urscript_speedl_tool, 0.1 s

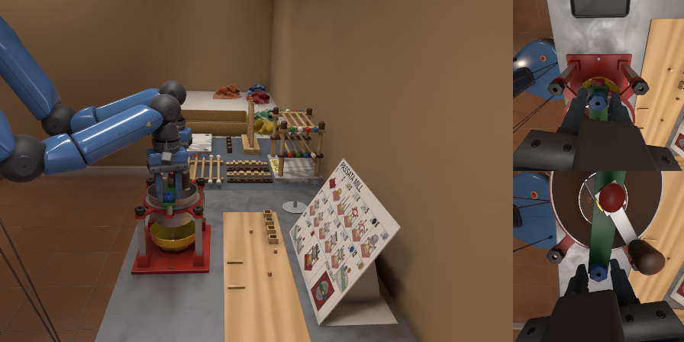R -208 457 944, 0 100 0, 92 0 38, 36. L -226 457 1131, 0 100 0, 99 0 -10, 36. Base. Camera 683, 2 37 93, 100 -4 0

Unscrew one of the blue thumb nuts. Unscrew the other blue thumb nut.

speedl(in_tool([0.000, 0.001, 0.007, 0.00, 0.00, 2.03]), a=5) # right
rq_move(158) # right
speedl(in_tool([0.000, 0.000, 0.000, 0.00, 0.00, 1.93]), a=5) # left
rq_move(158) # left
set_base([0.000, 0.000, 0.00])
